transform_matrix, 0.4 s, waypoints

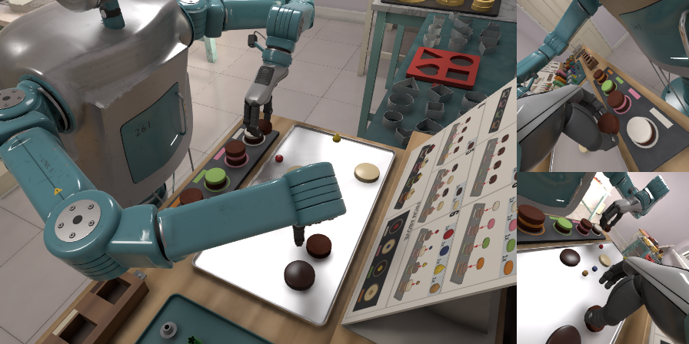R 582 -101 866, -1 1 -100, -36 93 1, 58, tips 15 10 125, 22 84 126, 4 83 126. L 392 109 882, 1 0 -100, 0 100 0, 40, tips 15 -18 125, 21 -73 125, 4 -73 126. Base. Camera 740 -489 1403, -37 61 -70, 88 47 -6
right matrix: -0.933 -0.361 -0.011 0.582 -0.361 0.933 0.008 -0.101 0.008 0.011 -1.000 0.866; gripper: 0.058; thumb: 0.015 0.010 0.125; index: 0.022 0.084 0.126; middle: 0.004 0.083 0.126
left matrix: -1.000 -0.002 0.009 0.392 -0.002 1.000 -0.003 0.109 -0.009 -0.003 -1.000 0.882; gripper: 0.040; thumb: 0.015 -0.018 0.125; index: 0.021 -0.073 0.125; middle: 0.004 -0.073 0.126
base: 0.000 0.000 0.000

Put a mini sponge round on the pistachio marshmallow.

right matrix: -0.908 -0.419 0.002 0.618 -0.419 0.908 -0.002 -0.097 0.000 -0.003 -1.000 0.848; gripper: 0.059; middle: 0.004 0.084 0.126
left matrix: -1.000 0.000 -0.001 0.355 0.000 1.000 -0.003 0.130 0.001 -0.003 -1.000 0.877; gripper: 0.038; thumb: 0.015 -0.020 0.125; index: 0.021 -0.073 0.126; middle: 0.004 -0.072 0.125
